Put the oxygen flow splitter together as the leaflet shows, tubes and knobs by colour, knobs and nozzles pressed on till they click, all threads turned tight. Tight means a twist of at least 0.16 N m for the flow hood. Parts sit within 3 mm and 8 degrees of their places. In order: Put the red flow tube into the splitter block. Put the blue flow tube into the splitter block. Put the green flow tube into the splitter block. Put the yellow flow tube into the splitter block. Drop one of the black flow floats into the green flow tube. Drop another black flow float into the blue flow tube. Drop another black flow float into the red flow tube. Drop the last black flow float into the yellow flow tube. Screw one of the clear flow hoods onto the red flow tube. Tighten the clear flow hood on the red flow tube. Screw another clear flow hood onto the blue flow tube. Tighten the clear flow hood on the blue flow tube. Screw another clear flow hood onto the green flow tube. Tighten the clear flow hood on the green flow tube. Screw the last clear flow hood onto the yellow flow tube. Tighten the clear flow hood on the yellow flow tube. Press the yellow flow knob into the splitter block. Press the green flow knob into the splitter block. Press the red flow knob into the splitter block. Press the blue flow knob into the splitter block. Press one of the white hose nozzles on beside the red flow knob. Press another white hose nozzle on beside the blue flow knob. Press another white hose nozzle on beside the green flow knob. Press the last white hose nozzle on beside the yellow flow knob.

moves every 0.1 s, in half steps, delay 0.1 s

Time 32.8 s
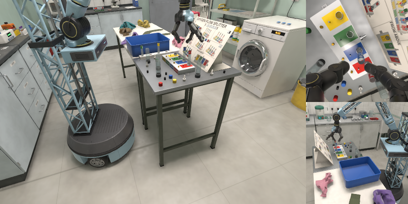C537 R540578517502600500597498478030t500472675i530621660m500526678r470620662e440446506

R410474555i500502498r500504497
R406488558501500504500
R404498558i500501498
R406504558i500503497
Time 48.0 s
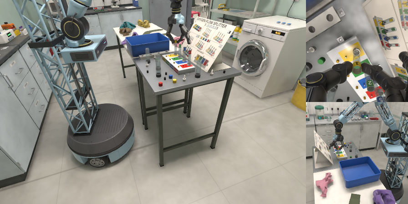C537 R535591546501600496597498478013t500480675i530594676m500517677r470596676e448451520

hold
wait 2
R500496500498500500500
R500492500
R500492502
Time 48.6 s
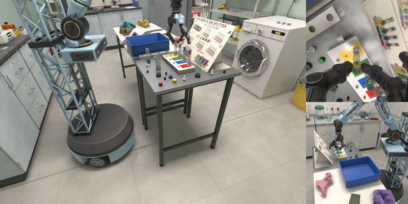C537 R535591546501600496597498478013t500480675i530594676m500517677r470596676e447451520

R500492500
hold
hold
hold
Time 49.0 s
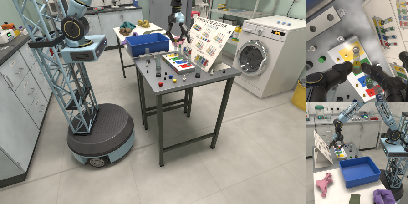C537 R536589546501600496597498478013t500480675i530594676m500517677r470596676e447450520

R500502498502500500500
R498504498506500499500
R498506498510500500500
R500508498
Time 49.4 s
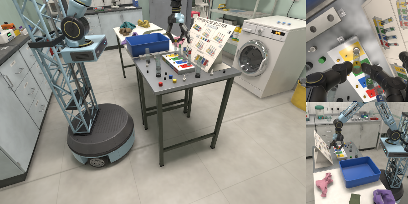C537 R535590546501600500597499478013t500480675i530594676m500517677r470596676e447450518

R502510498504500499500
R500512500
R498510500
R500508500
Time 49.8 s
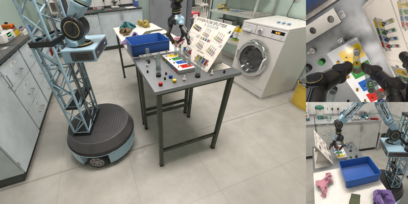C537 R535593546501600501597499478013t500480675i530594676m500517677r470596676e448451517

R500506500
R500506500
R500506500
R500506500
